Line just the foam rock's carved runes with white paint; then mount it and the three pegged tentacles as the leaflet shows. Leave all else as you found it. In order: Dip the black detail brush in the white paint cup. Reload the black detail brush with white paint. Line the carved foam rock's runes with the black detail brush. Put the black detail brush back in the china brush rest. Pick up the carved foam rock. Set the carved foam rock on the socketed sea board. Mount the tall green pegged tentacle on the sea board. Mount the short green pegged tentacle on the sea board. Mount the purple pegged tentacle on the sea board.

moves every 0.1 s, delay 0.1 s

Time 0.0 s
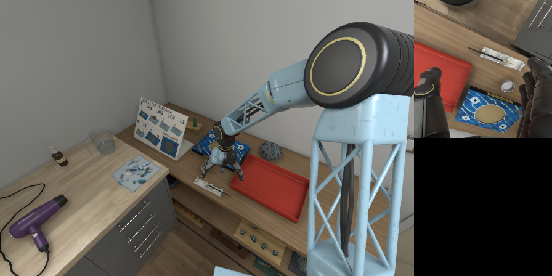C542 R519680389500600500403500524152t500408676i530590678m500590678r470590678e557527318

hold
Ri500503499r500503499
Ri500513494r500513494
Ri500520490r500520490
Ri500528483r500528483
Ri500522485r500522485
Ri500512490r500512490
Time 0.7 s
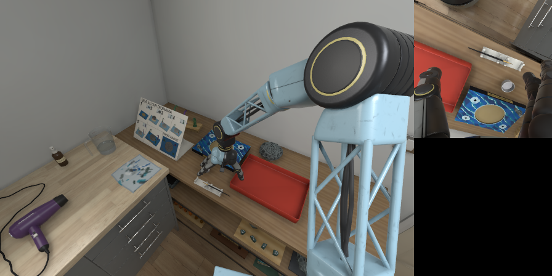C542 R519680389500600500403500524152t500407676i530615665m500590678r470615665e557527318

Ri500506494r500506494
Ri500504496r500504496
Ri500505495r500505495
R499500500499503500500t500504500m500497500
R498501501498508501500t500507500m500493500
R497503502497514501500t500510500m500490500
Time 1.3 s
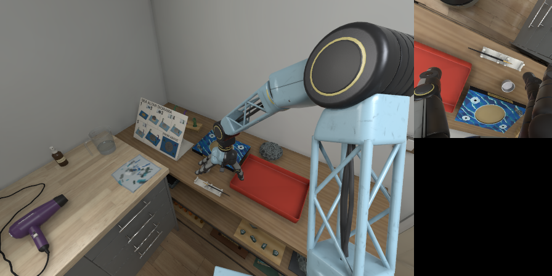C542 R519680389500600500403500524152t500407676i530620661m500590678r470620661e557527318

R497505502496520502500t500511500m500490500
R497506502495523503500t500510499m500490499
R497507502495524504500t500508499m500490499
R497507502496524505500t500506499m500489499
R497507501496524505500t500506500m500489500
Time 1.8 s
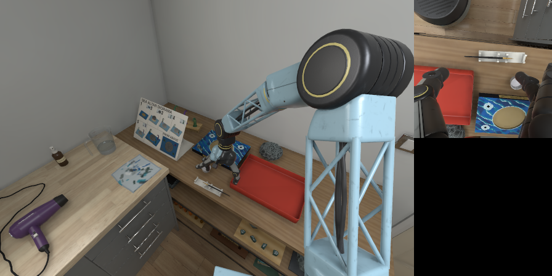C542 R517683390494600494417499556126t500423676i530619662m500573678r470619662e556530322

R498507501496524506500t500507500m500489500
R498507502497524506500t500508500m500489500
R498507501498523506500t500508500m500489500
R498507500498523506500t500509500m500489500
R499507500499524506500t500509500m500488500
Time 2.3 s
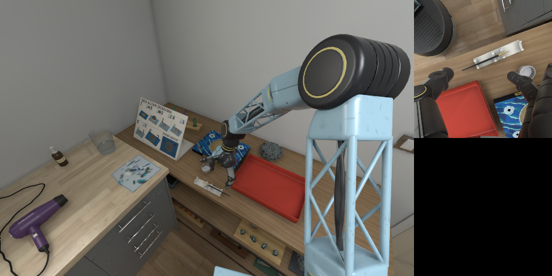C542 R515686390482598493449496586101t500432676i530619662m500556678r470619662e559532324

R499508501499524507500t500509500m500488500
R498507500500524507500t500509500m500488500
R498507500500524507500t500509500m500488500
R498507499501524506500t500509500m500488500
R498508500502524506500t500509500m500488500
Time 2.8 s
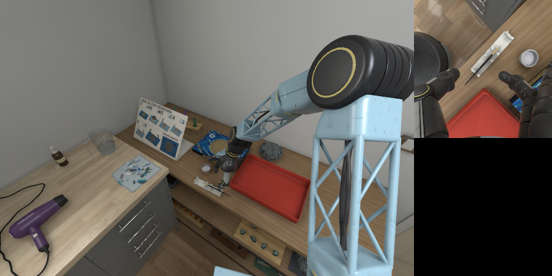C542 R514690391470596501486495599074t500443676i530619662m500541678r470619662e564532324

R498508500502524506500t500510500m500489500
R498508499503524506500t500511500m500496500
R498509499503523506500t500512500m500496500
R497511499504522506500t500512500m500497500
R497514500503518505500t500512500
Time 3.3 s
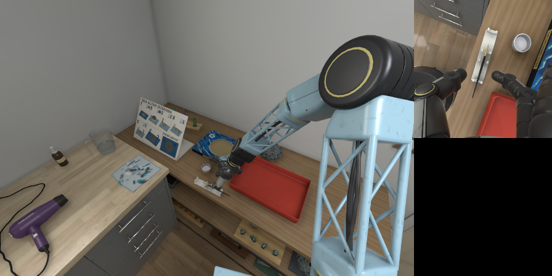C542 R513694391465592519530492595047t500456676i530619662m500527678r470619662e570533324

R497516500502512503500t500512499
R497513500501506501500t500503499i500505496m500494499r500505496
Rt500510497i500502498m500482494r500502498
Rt500502500i500505495m500500501r500505495
Rt500503501m500505502
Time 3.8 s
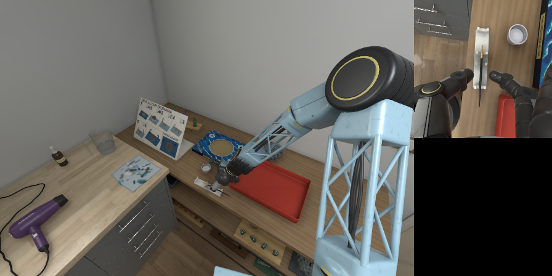C542 R511700391466589530552492585024t500471675i530620661m500518676r470620661e577539329

Rt500501501i500503497r500503497
R500504500
R500511500
R501520501i500503497m500501500r500503497
R501527502501500501500r500503497
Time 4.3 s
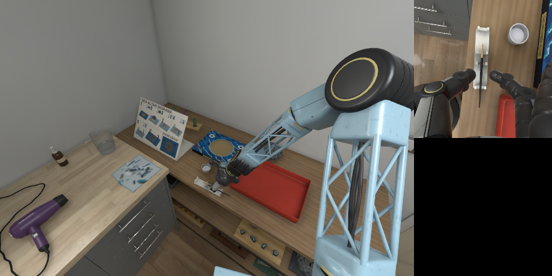C542 R512702392466589530552491585025t500474676i530617663m500523678r470617663e578540331

R501528501r500504497
R501524500
R500517500500500500500i500506495
R499511499r500505496
R500506500r500505495
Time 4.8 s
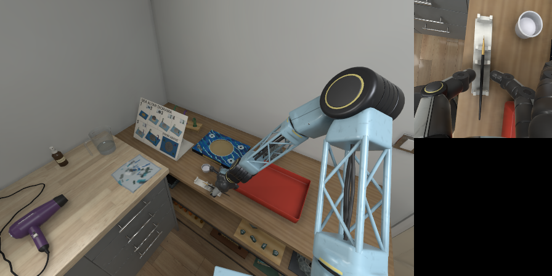C542 R512715392465589530552491585026t500474676i530616665m500523678r470620661e585553340

Ri500505496r500504496
R500500500i500505496
Ri500505496
Ri500504496m500499500
Rt500503500m500496500
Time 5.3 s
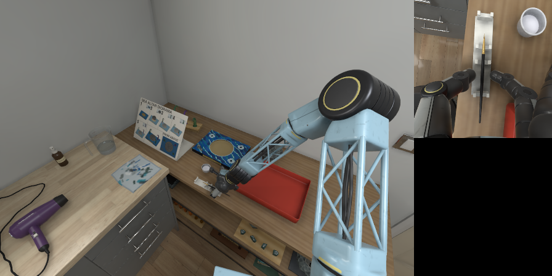C542 R512716392465589530552491585026t500474676i530622660m500523678r470624657e585554341

Rt500504500m500495500
Rm500494500
Rt500504501m500494500
Rt500504501m500494500
Rt500505500m500494500
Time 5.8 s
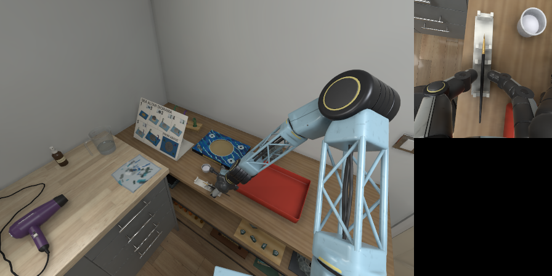C542 R512716392465589530552491585016t500478676i530624657m500517678r470625657e585554341

Rt500506500m500494500
Rt500501500m500494500
Rt500501500m500497500
Rt500504498i500499501m500494497r500498502
Rt500510496i500494505m500487493r500494505
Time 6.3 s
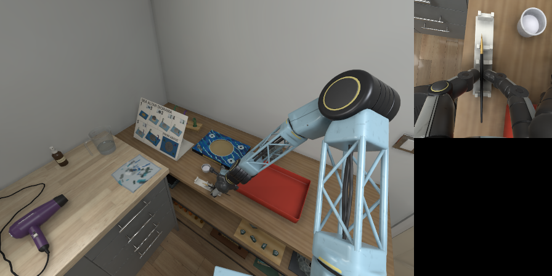C542 R512716392465589530552491585005t500482676i530624657m500510679r470625657e585554341

Rt500514494i500493506m500481490r500493506
Ri500492506m500483491r500492506
Rt500513495i500492506m500482492r500492506
Ri500492506m500482491r500492506
Ri500492505r500492505
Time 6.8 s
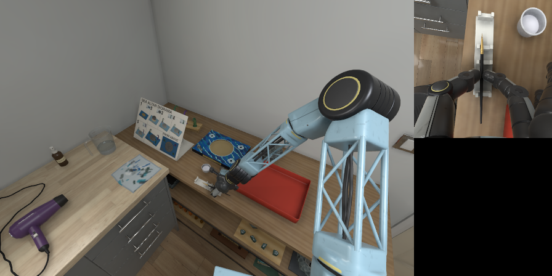C542 R512716392465589530552491585001t500484675i530616664m500508677r470616664e585554341

Ri500492505r500492505
R500497500i500492505r500492505
R500493500i500492505r500492505
R501485500497498500500i500492505r500492505
R501476502492495501500i500492504r500492504
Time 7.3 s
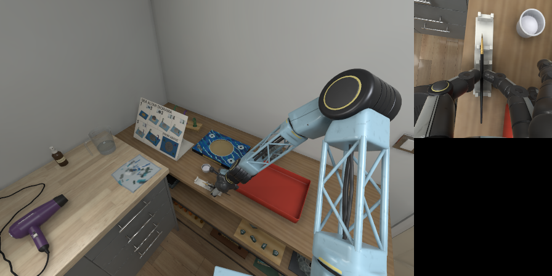C542 R512715392465589530552491585001t500485675i530604672m500508677r470604672e585553340

R500471506491490499500
R499473509493486495500e449472483
R498477510495484492500i500498501r500498501e453480487
R498479514496481490500e458488492
R499480520497478488500
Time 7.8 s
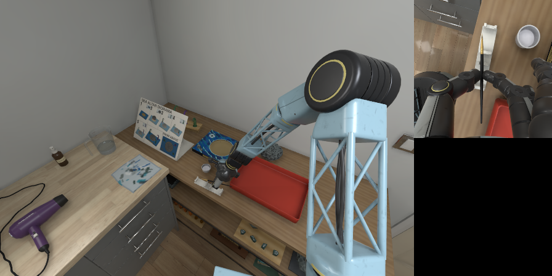C542 R511703394465593514535499594001t500485675i530596676m500508677r470596676e567540333

R497482526498475487500
R496485529498474486500
R497489531500474485500
R496493532501474485500
R495496532503474486500
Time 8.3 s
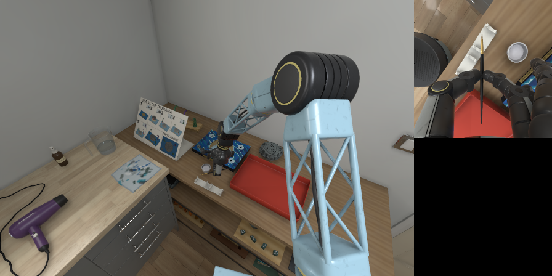C542 R511695405481598500498500600001t500485675i530595676m500508677r470595676e548540334

R496498532504474486500
R496500532506474487500
R495501531507474487500
R495503532507475488500
R496505533508476489500
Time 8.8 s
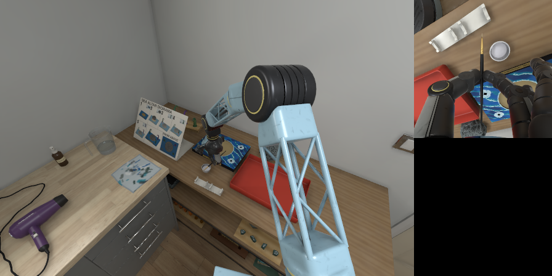C542 R509693421504600503454500589001t500485675i530595676m500508677r470595676e535547339

R497508532507481492500
R497508529505488495500
R499506521
R499503510
R500500502501499500500
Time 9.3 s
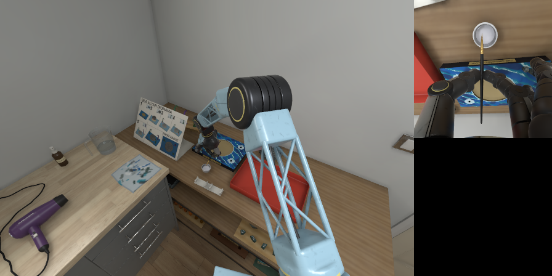C542 R507696438515598515428501570001t500485675i530595676m500508677r470595676e529555343

hold
hold
R500502500
R500505500
R500510500
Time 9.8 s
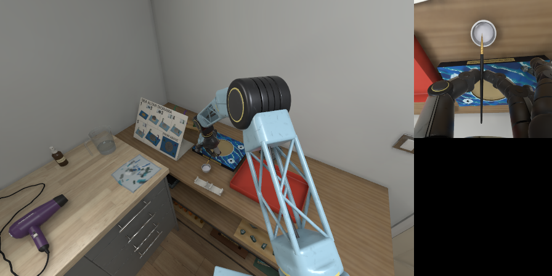C542 R507697438515598516428500569001t500485675i530595676m500508677r470595676e529555344

R499514500
R499516499
R499516499501500500500
R499514500
R499511500
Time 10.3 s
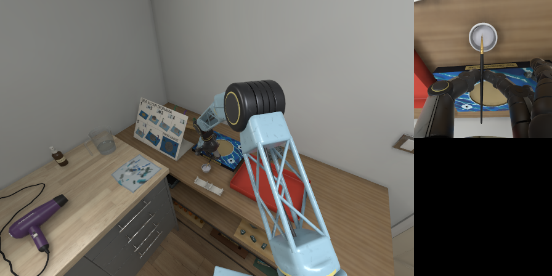C542 R507703438516598516428500569001t500485675i530595676m500508677r470595676e527559346

R500507500
hold
hold
hold
hold
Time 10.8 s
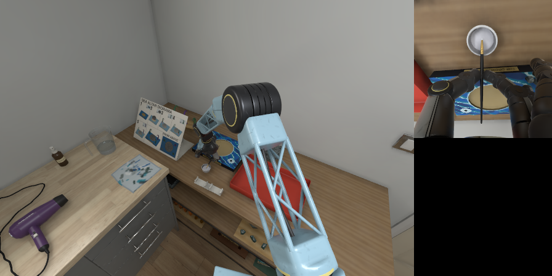C542 R507707438515597517428500569001t500485675i530595676m500508677r470595676e526561347

hold
hold
R500489500
R501477499
R505467492500497500500
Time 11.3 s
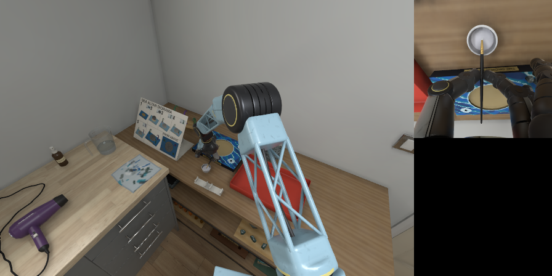C542 R507706438516597517428500569001t500485675i530595676m500508677r470595676e526560346

R511468485499493500500
R521477481498485501500
R532488481497478502500
R540496487497474502500
R543498495497473501500
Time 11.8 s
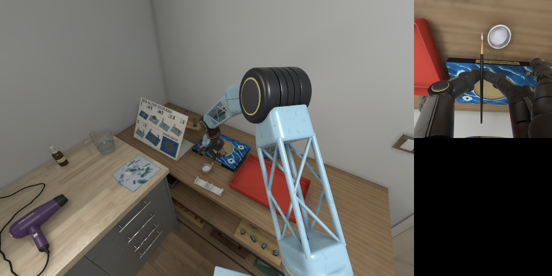C542 R515693432511598518415500553001t500485675i530595676m500508677r470595676e538547339

R543499502497474501500e549498502
R543499506497474501500
R543500509497473501500
R544500511497473501500
R543501514497473501500
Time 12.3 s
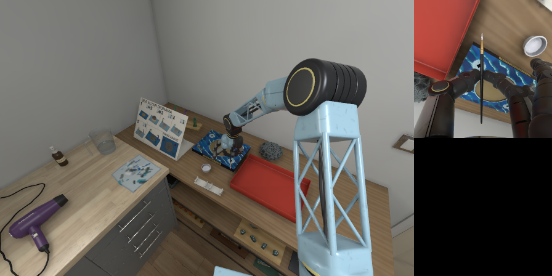C542 R536692432502599516400500508001t500485675i530595676m500508677r470595677e563546339

R542501514497473500500
R541501515497472500500
R541501516497472499500
R541502517498473499500
R539502518498473499500
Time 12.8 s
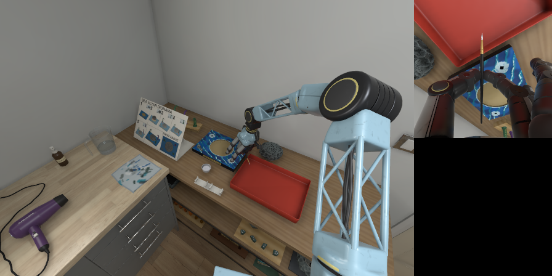C542 R558692439496599510409500459001t500485675i530595676m500508677r470595677e588556342

R539502519498473499500
R539502521498473499500
R539502523499474498500
R537502526499475498500
R536501532500482498500
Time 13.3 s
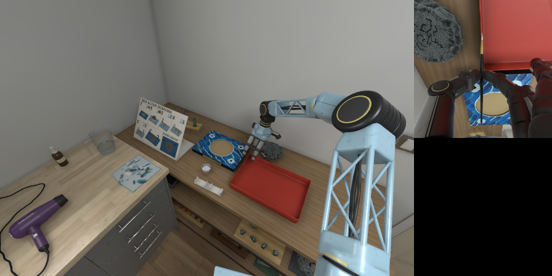C542 R576693448494600504435499424001t500485675i530595676m500508677r470595677e603571345

R534502538500490499500
R527501536
R518501530
R509500518501500499500
R502500508
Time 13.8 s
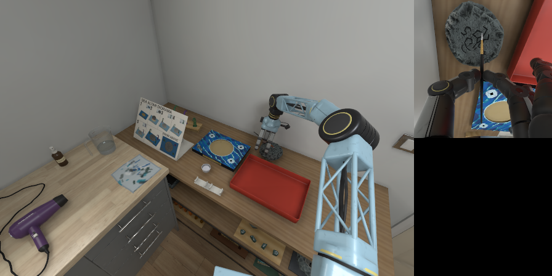C542 R593694464495600501454499411001t500485675i530595676m500508677r470595677e604589354

hold
hold
hold
R503500501
R507501502501500501500
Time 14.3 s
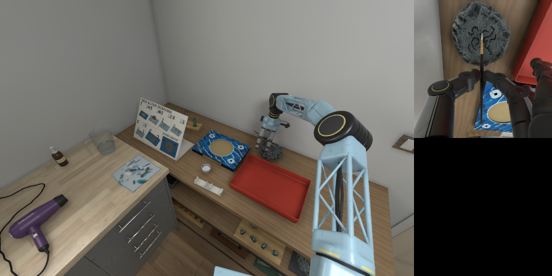C542 R595694467495600502454500411001t500485675i530595676m500508677r470595677e603591355

R509504503
R509506503
R504505502500500501500
hold
hold
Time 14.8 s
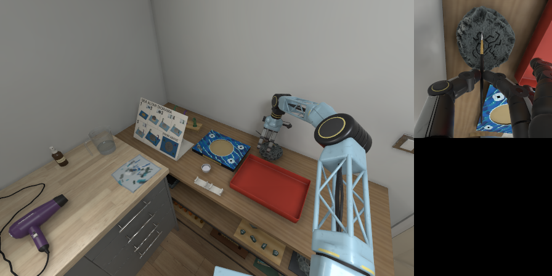C542 R598696468494600503454500411001t500485675i530595676m500508677r470595677e605594355

hold
R500500500
hold
R500501500
R498503500m500483492
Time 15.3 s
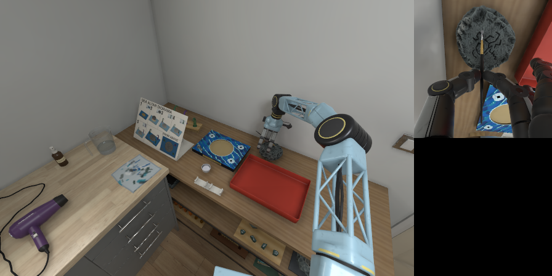C542 R598696469494600503454500411001t500485675i530595676m500508677r470595677e605594355

R497505501
R498504501
hold
hold
hold
